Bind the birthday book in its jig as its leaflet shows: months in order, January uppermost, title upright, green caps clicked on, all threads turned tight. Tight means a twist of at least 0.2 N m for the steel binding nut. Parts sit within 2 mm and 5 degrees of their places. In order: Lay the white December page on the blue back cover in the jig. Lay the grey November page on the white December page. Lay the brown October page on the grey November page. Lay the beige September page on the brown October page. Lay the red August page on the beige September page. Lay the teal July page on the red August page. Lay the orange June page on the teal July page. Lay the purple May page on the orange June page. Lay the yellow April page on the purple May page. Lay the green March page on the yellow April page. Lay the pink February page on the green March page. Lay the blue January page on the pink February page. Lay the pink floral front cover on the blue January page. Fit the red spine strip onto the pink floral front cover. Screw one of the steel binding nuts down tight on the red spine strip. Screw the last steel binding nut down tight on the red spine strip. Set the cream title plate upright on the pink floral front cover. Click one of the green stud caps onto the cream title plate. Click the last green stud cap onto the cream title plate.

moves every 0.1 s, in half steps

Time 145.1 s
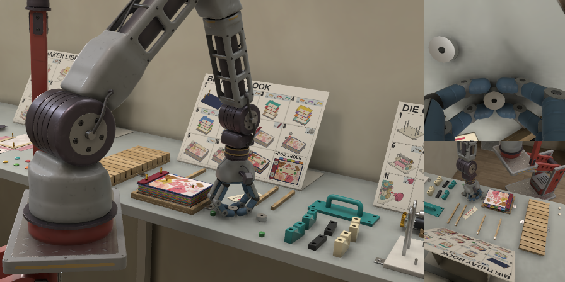C515 R521636583500600500406500465005t518489630i518510630m482509630r482491630e492488556

Rt500504500i500496500m500495500r500505500
Rt500504500i500496500
Rt500504500
Rt500502500i500499500m500499500r500501500
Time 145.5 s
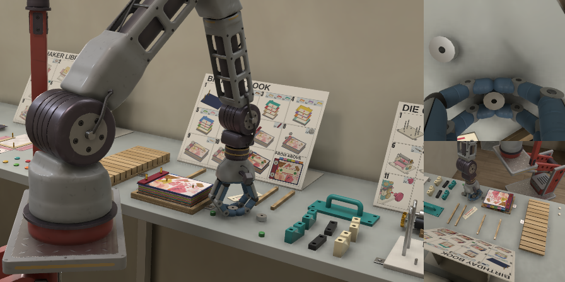C515 R521636583500600501406500465000t518492630i518506630m482507631r482494631e492488556

Rt500506496i500489494m500488493r500512493
Rt500513490i500479485m500478484r500522484
Rt500518485i500473477m500472476r500528476
R500502500t500516487i500476479
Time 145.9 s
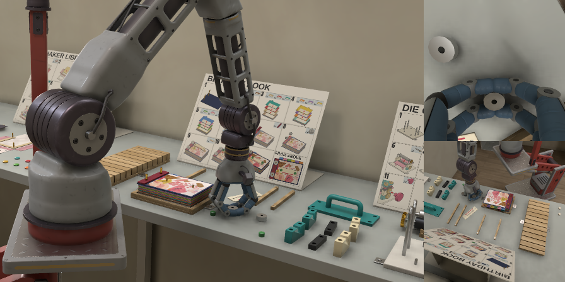C515 R521637583500600501406500465000t518495629i518503629m482504630r482496630e492488556

R500496500t500517486i500475478
R500484500m500473477r500526477
R492452503499498498500
R485420506500496500500t500515488i500478481m500476480r500523480
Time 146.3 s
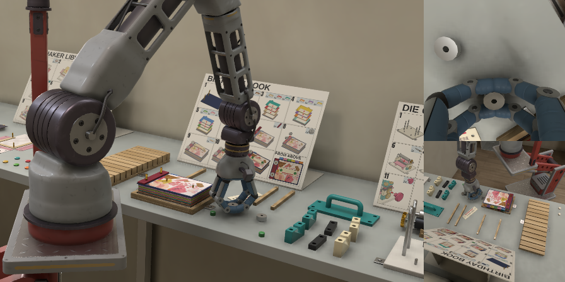C515 R520632583500600500406500465000t518495630i518503630m482504631r482496631e490485554

R473406511500494500500t500513490i500480484m500479483r500521483
R461414514500490500500t500513491i500481485m500480484r500520484
R440436521498482501500i500481486m500481484
R423462528498474501500t500512492i500482487m500482486r500518486
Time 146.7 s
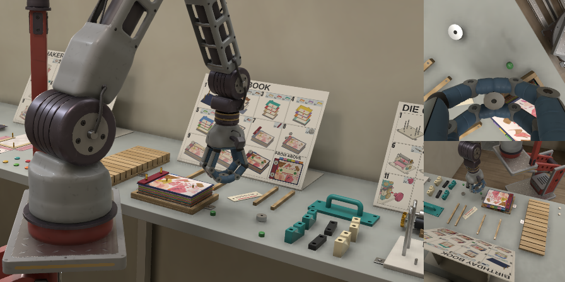C515 R514616585501600500409501459000t518495630i518503630m482503631r482496631e476475546

R405484535500466500500t500510493i500485489m500485488r500515488
R396496536500462500500t500508494i500488491m500487490r500513490
R393500538501462502500m500488491r500512491
R393500538501462502500
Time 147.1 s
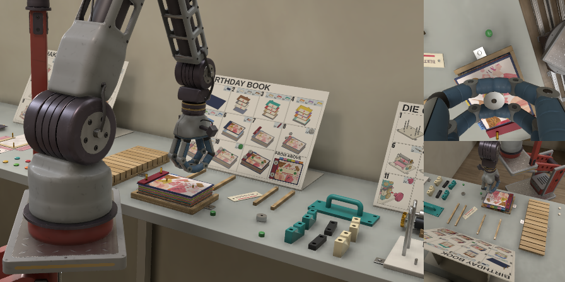C515 R491613594501600500424501435000t518496631i518503631m482503631r482496631e464472549

R393500538501462502500m500487490r500513490
R399500537499464503500
R430500525499476503500
R471500510500490500500
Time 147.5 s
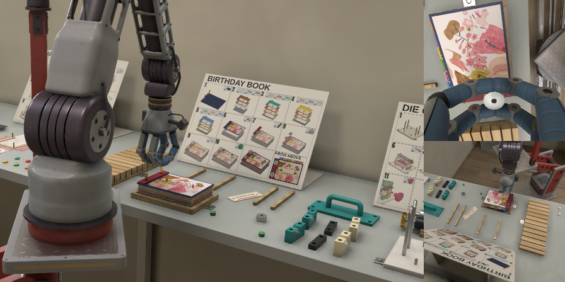C515 R471613601500600500442500419000t518496631i518503631m482503631r482496631e455471552

hold
R500500500501500502500
hold
hold
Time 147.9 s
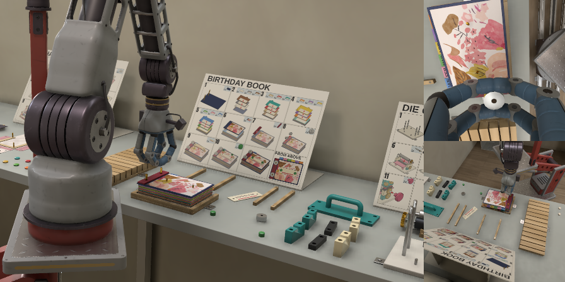C515 R470613601500600500442500418000t518496631i518503631m482503631r482496631e454471552

B499501500
B492507500
B481516500
B472524500
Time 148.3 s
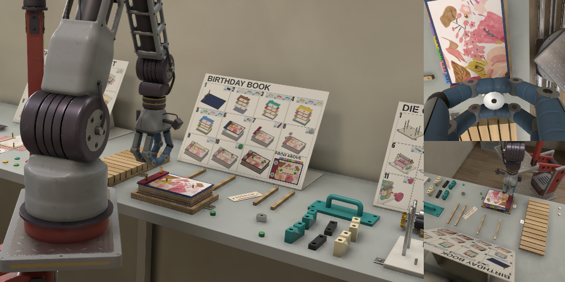C515 R468613602500600500442500418000t518496631i518503631m482503631r482496631e450471554

B470526499
B477519499
B490509500
hold
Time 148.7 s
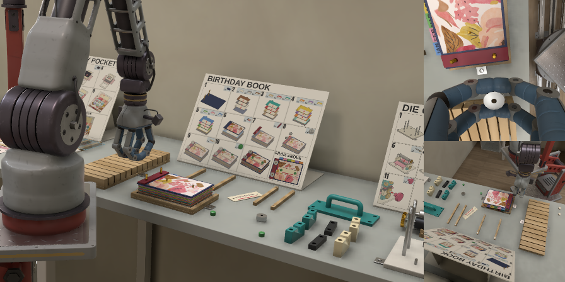C515 R455613609500600500442500418000t518496631i518503631m482503631r482496631e440471561

hold
hold
hold
hold
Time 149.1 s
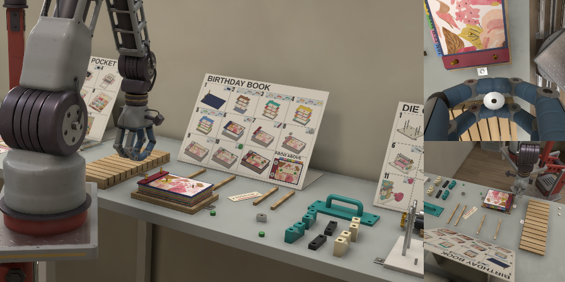C515 R456613609500600500442500418000t518496631i518503631m482503631r482496631e440471560

R517500486500504500500
R533500473500508500500
R526500478
hold
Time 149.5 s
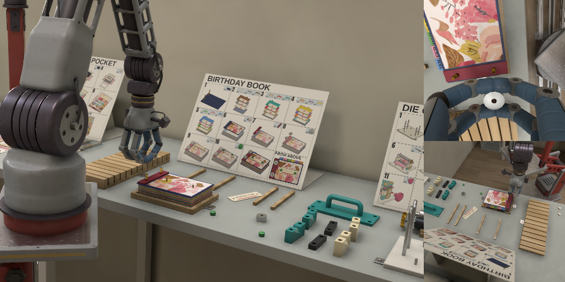C515 R460613605500600500439500420000t518496631i518503631m482503631r482496631e442471558

hold
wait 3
R503500501
hold
R502500499
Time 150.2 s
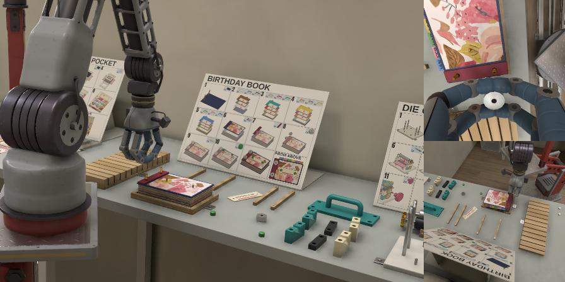C515 R461613605500600500440500420000t518496631i518503631m482503631r482496631e442471559

hold
hold
R510516493500496500500
R517530486500492500500
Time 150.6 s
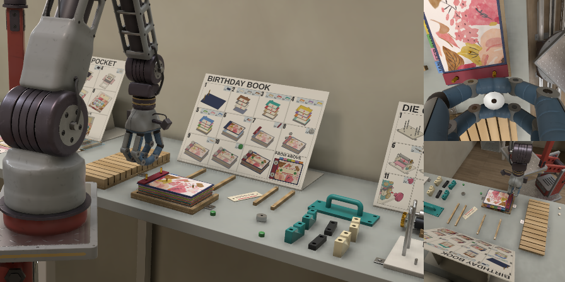C515 R461614605500600500440500420000t518496631i518503631m482503631r482496631e443471559

R519534485500490500500
R515530487500492500500
R509526492
R502522496
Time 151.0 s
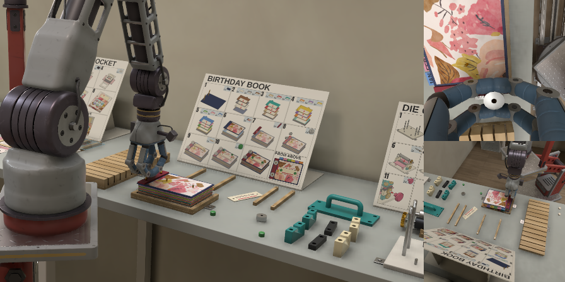C515 R465621602500600500445500417000t518496631i518503631m482503631r482496631e447474563

R500518500
R500518500499508498500
R500512500500548500500
R500504500500594500500i500487491
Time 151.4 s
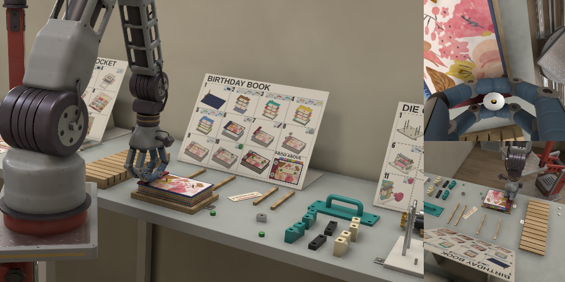C515 R465624602500600500427500432000t518495630i518503631m482504631r482496631e448476566

R500502500500618500500t500518485i500473476m500472475r500528475
R500502500500622500500
R500502500501624502500
R500502500501624502500m500472474r500528474
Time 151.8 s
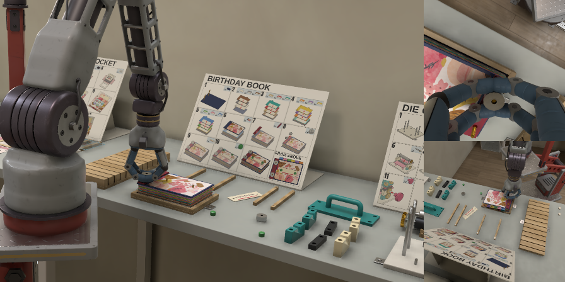C515 R465624602500600500401500514000t518496631i518503631m482504632r482497631e448476566

R499502498500624500500
R499502498500624500500
R499502498500624500500
R501502497501624502500r500528474
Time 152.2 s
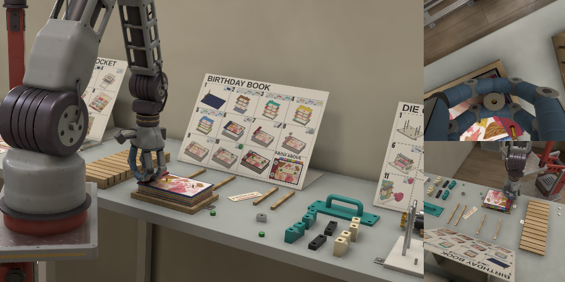C515 R465624602501600500449500586000t518496631i518503631m482504632r482497631e448476566

R499502498501622502500
R499502498501622502500
R500502500498624501500t500519484i500473475m500471474
R499502498498624501500
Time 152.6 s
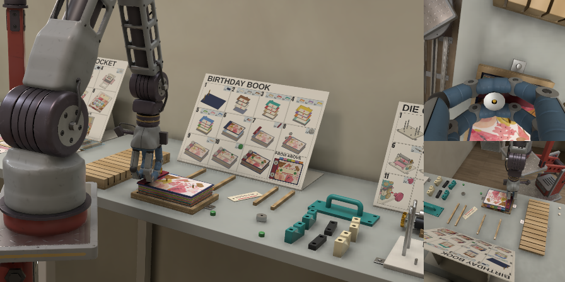C515 R465624602500600500535500594000t518496631i518503631m482504632r482497631e448476566

R499502498501624502500r500529474
R499502498503622501500
R500502500500622500500
R500502500500624500500
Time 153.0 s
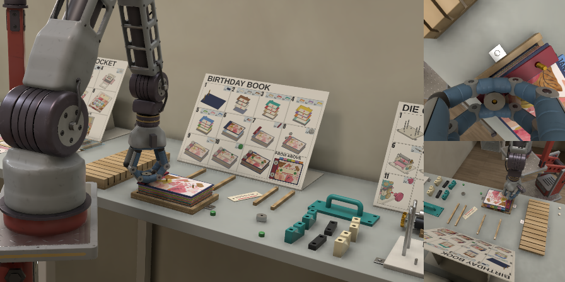C515 R465624602500600500595500531000t518496631i518503631m482504632r482497632e448476566

R500502500500624500500t500500499i500500499m500499499r500501499
R499502498501622502500i500501500m500500499r500500499
R499502498501622502500t500502499i500498498m500496497r500503497
R500500500500622500500t500519484i500473475m500470473r500529473
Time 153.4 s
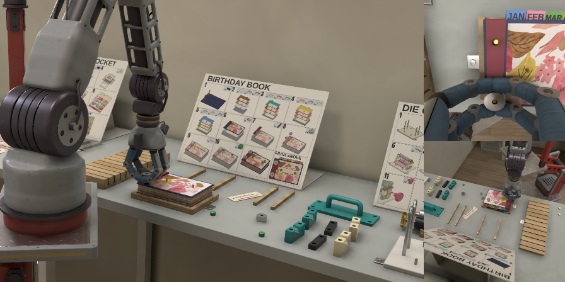C515 R465624602500600500584500445000t518495630i518503630m482506632r482496631e448476566

R500500500500622500500
R500500500500622500500t500513491i500482486m500480485r500519485
R500500500501622502500t500519484i500472475m500470474r500529474
R500502500501614502500
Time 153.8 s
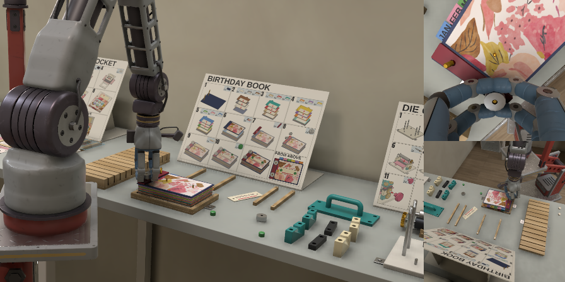C515 R465624602500600500510500401000t518496631i518504631m482505631r482496631e448476566

R499500498500574500500t500510493i500486490m500484489r500515489
R499500498t500508494i500488491m500486491r500513491
Rt500518486i500474478m500471477r500528477
R500500500500500500500t500518485i500473477m500471475r500529476
Rt500519484i500472475m500470474r500530474
Ri500472476r500529475
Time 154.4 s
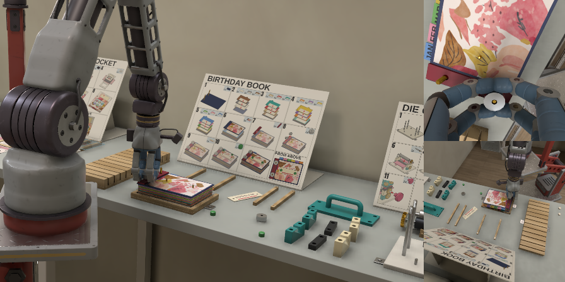C515 R465624602500600500488500401000t518495631i518504631m482505631r482496631e448476566

R500498500500492500500t500513489i500479483m500478482r500522482
R500496500500478500500t500501496i500495494m500494493r500505494
R500496500500440500500t500492500i500509500m500507499r500493499
R500498500500402500500t500491500i500510500m500509499r500490499
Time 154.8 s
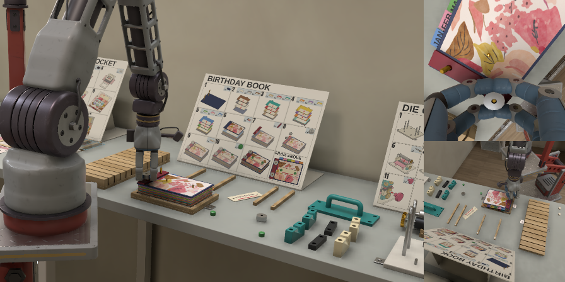C515 R465624602500600500519500402000t518492629i518506629m482506629r482494629e448476566

R500498500500382500500m500509501r500491501
R500498500500378500500i500506501r500494501
R500500500500378500500i500502500
R500500500500378500500i500501500r500499500
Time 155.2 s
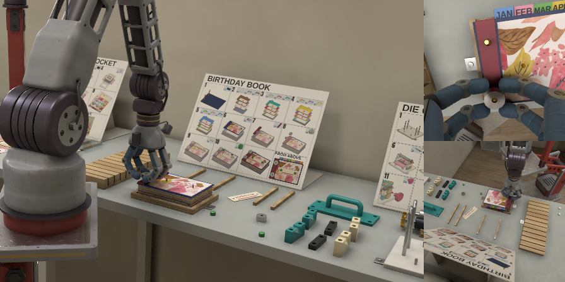C515 R465624602500600500588500453011t518486630i518513630m482513631r482486630e448476566

R500500500500378500500
R500500500502378499500
R500500500502378499500
R500500500499380498500
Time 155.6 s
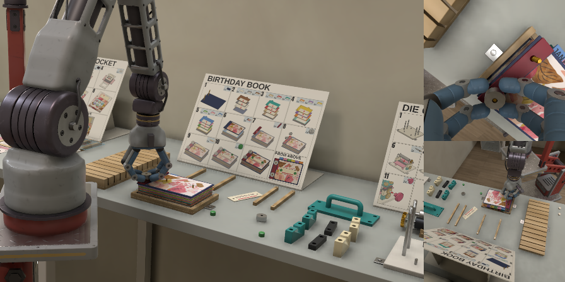C515 R465624602500600500592500539011t518486630i518514630m482513631r482486630e448476566

R500500500499380498500
R500500500500378500500
R500500500500378500500
R501500502500378500500
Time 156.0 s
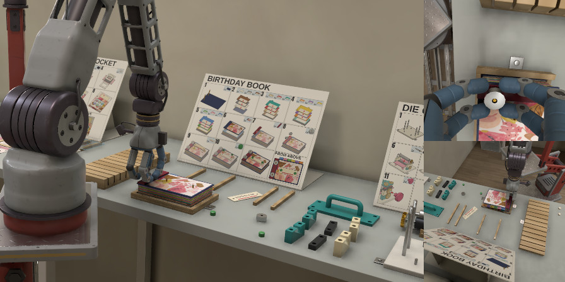C515 R465624602500600500538500592011t518486630i518514630m482513631r482486630e448476566

R500500500500378500500
R500500500500378500500
R500500500499378498500
R500500500499378498500
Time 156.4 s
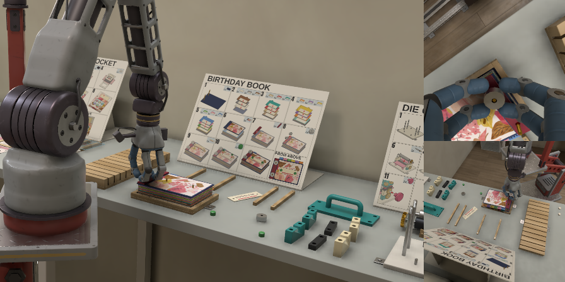C515 R465624602500600500442500582011t518486630i518514630m482513631r482486630e448476566

R500500500500380500500
R500500500500380500500
R500500500500378500500
R500500500500386500500
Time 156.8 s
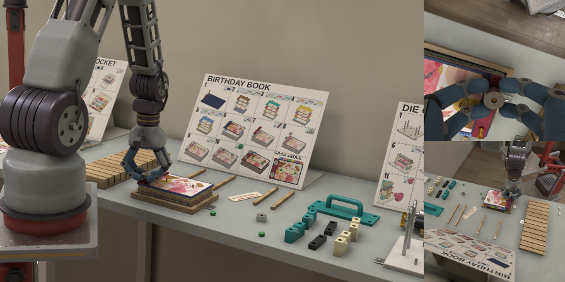C515 R465624602500600500400500507011t518486630i518514630m482513631r482486630e448476566

R500500500500428500500
R500500500500472500500
hold
hold
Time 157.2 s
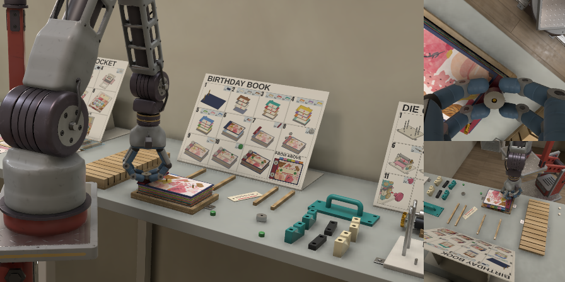C515 R465624602499600500401499485011t518486630i518514630m482513631r482486630e448476566

R500500500501452497500t500502500i500499500m500498500r500501500
R500500500501404497500t500505500i500495500m500495500r500505500
R500500500500386500500
R500500500500404500500t500504500i500495500m500495500r500505500
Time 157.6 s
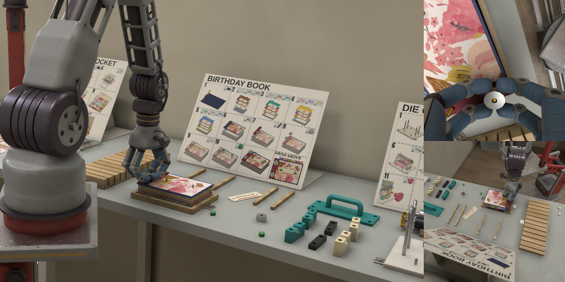C515 R465624602500600500429500429003t518491630i518510630m482509631r482490630e448476566

R500500500500484500500t500503500i500495500m500495500r500505500
R500500500500570500500t500503500i500495500m500495500r500505500
R500500500500614500500t500504500
R500500500500622500500t500502498i500495497m500494496r500505497
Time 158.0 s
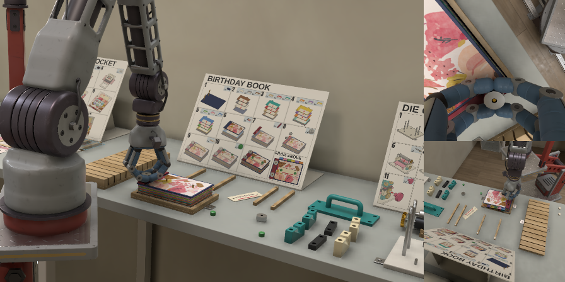C515 R465624602500600500405500470000t518493631i518506631m482507632r482493631e448476566

R500500500501622502500t500509493i500485489m500484488r500515489
R500500500501622502500t500517486i500475479m500474478r500525479
R500500500500622500500t500519485i500474477m500472476r500527477
R500500500498622501500t500518486i500475478m500473477r500526478
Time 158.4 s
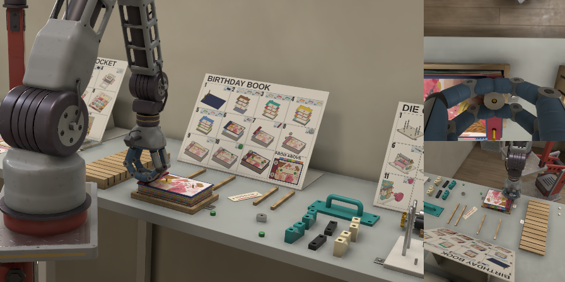C515 R465624602500600500411500546000t519495629i518504629m482505630r482495629e448476566

R500500500501622502500t500517487i500475479
R500500500501622502500m500473478
R500500500500622500500
R500500500500622500500
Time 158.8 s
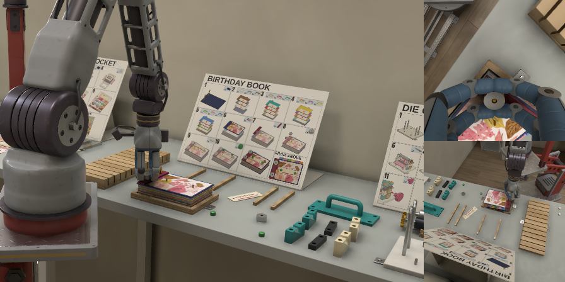C515 R465624602500600500480500598000t519495629i518504629m482505630r482495629e448476566

R500500500500622500500
R500500500501624502500
R500500500501624502500
R500500500500622500500
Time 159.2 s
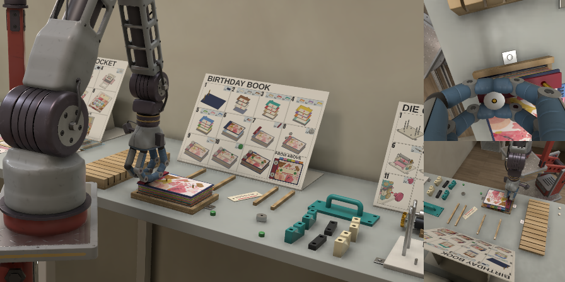C515 R465624602500600500573500569000t519495629i518504629m482505630r482495630e448476566

R500500500500622500500
R500500500500622500500
R500500500501622502500
R500500500501622502500
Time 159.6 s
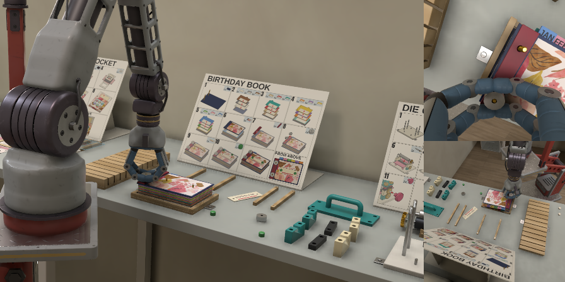C515 R465624602500600500599500487000t519495629i518504629m482505630r482495630e448476566

R500500500500622500500
R500500500500622500500
R500500500500622500500
R500500500500622500500
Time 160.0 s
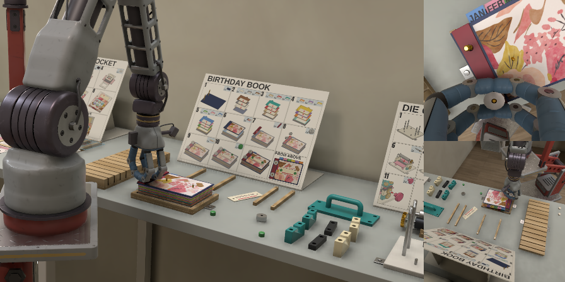C515 R465624602500600500552500415000t519495629i518504629m482505630r482495630e448476566

R500500500500622500500
R500500500501614502500
R500500500500574500500
R500500500500528500500
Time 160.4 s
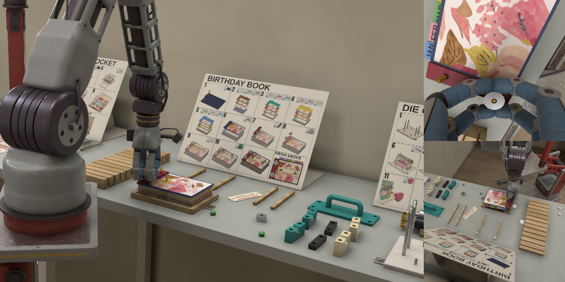C515 R465624602500600500490500400000t519495629i518504629m482505630r482495630e448476566

hold
R500500500500500500500t500516489i500476481m500475480r500525481
Rt500512492i500481486m500479485r500520486
Rm500480485
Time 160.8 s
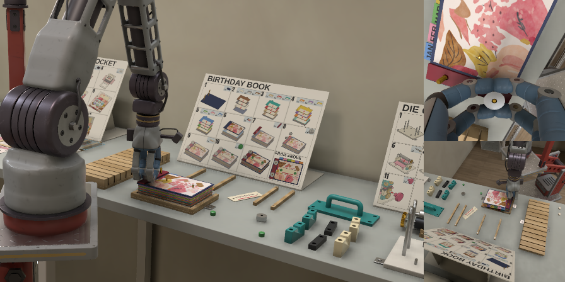C515 R465624602500600500488500401000t519495629i518504630m482505630r482495630e448476566

R500500500500498500500i500481486m500480485
R500500500500492500500t500507494i500487491m500486490r500514490
R500500500500478500500t500499499i500499498m500498497r500502497
R500500500500440500500t500493501i500508501m500508500r500493500
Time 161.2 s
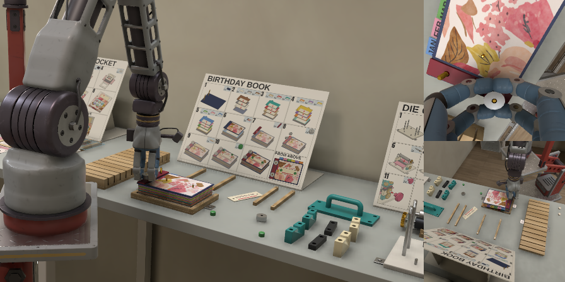C515 R465624602500600500501500400000t519493630i518505629m482506630r482494629e448476566

R500500500500402500500t500493501i500509501m500508501r500492501
R500500500500384500500m500507501
R500500500500380500500
R500500500500378500500
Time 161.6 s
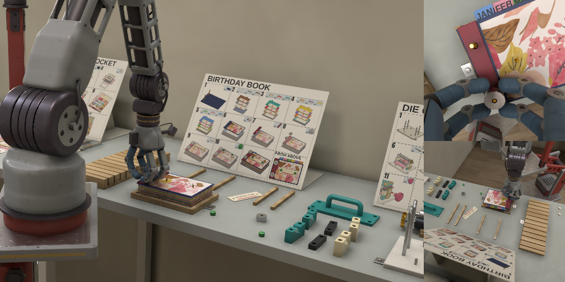C515 R465624602500600500575500434010t519487631i518513630m482513631r482487630e448476566

R500500500500378500500
R500500500500378500500
R500500500502378499500
R500500500502378499500
